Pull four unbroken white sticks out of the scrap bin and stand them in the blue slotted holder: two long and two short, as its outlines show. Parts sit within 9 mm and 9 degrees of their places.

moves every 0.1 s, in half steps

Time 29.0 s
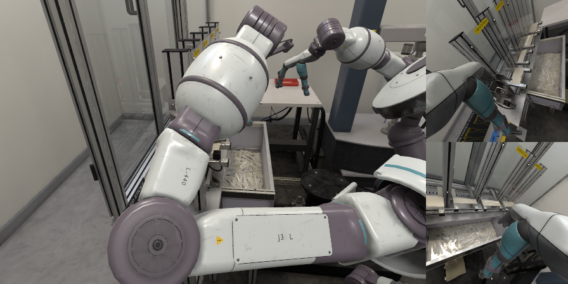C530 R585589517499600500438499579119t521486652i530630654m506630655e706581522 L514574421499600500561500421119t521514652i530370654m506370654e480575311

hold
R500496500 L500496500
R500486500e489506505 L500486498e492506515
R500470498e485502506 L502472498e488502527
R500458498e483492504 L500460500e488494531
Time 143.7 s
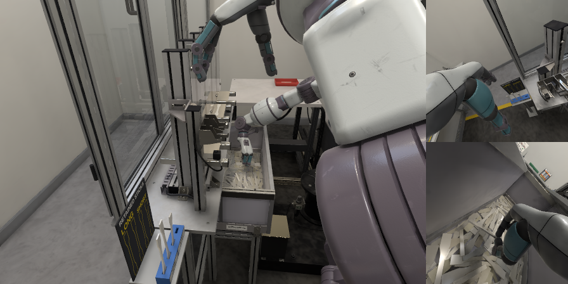C530 R545730574486599491512493401000t524546633i528569636m509555581e628612573 L515534383499600500600501504119t521514652i530370654m506370654e537531281

R498490498500500502500
R497476495501498504500
R493454491502494512500
R493436481503488521500
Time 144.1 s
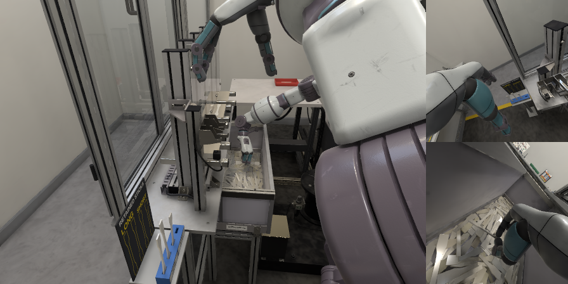C530 R544725573483598492514494401000t524546633i528569636m509555581e631609575 L514534383499600500600501504119t521514652i530370654m506370654e537531281

R489424464504486529500e562452531
R485418447503484533500e563450529
R485420433500486526500
R489424422497488518500
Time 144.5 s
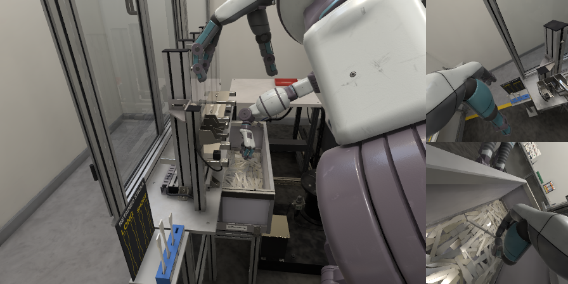C530 R541709563465593493524501403000t524546633i528569636m509555581e643600580 L515534382499600500600501504119t521514652i530370654m506370654e537532281

R488428413495490509500
R491434410493492503500e511476508
R491438408492496499500e499478506
R491440406493498495500e489480505
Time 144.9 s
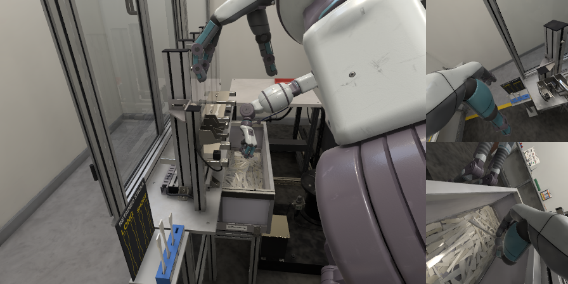C530 R539697548462592489529501404000t524546633i528569636m509555581e647595582 L515534382499600500600501504119t521514652i530370654m506370654e537531281

R489442404493498493500
R488442401493498491500
R490446402494498487500
R492450400494498485500e458492496
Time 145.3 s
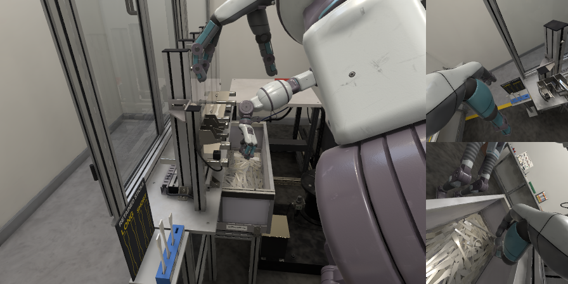C530 R536684525468593485529495405000t524546633i528569636m509555581e643593582 L515534383499600500600501504119t521514652i530370654m506370654e537531281

R497456396496498483500i501495497e452490495
R503462393499496482500e447492492
R511470393501492482500e441496490
R517478393505490482500e435496487
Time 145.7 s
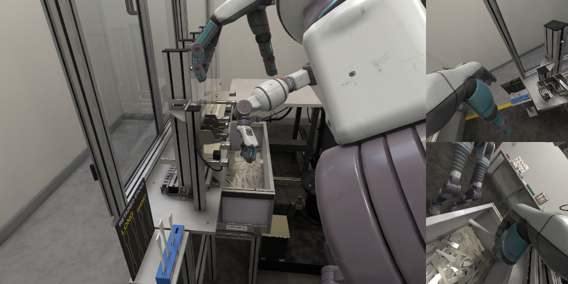C530 R537676504479596484531491405000t524546633i528568636m509555581e632591581 L515534382499600500600501504119t521514652i530370654m506370654e537531281

R525494394508484485500e430502482
R528502399510480489500e432504480
R531512409511478495500e436504479
R527514425510478499500
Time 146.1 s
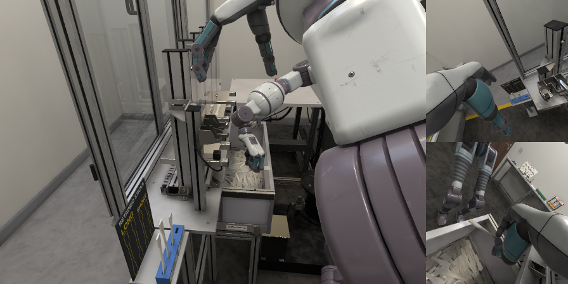C530 R543676484488599489542495409000t524546633i528568636m509555581e619591577 L514534382499600500600501504119t521514652i530370654m506370654e537531281

R520514446508482501500
R513512464506486501500
R509508477504490503500
R506504487
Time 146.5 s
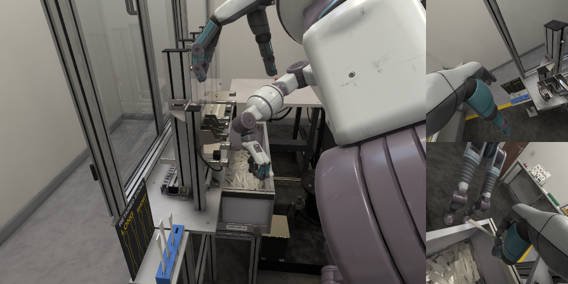C530 R546679475488599493552500414000t524546633i528568636m509555581e611592574 L514534382499600500600501504119t521514652i530370654m506370654e537531281

R503502494500498500500
hold
hold
hold
R500502500
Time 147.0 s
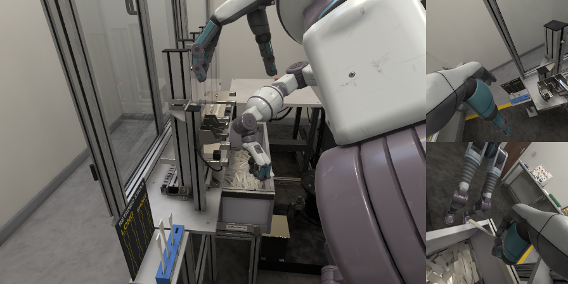C530 R546679475488599493552500415000t524546633i528568636m509555581e611593574 L515534382499600500600501504119t521514652i530370654m506370654e537531281

R500506500
R502514498502498498500
R502520498503498496500
R501522496503498496500
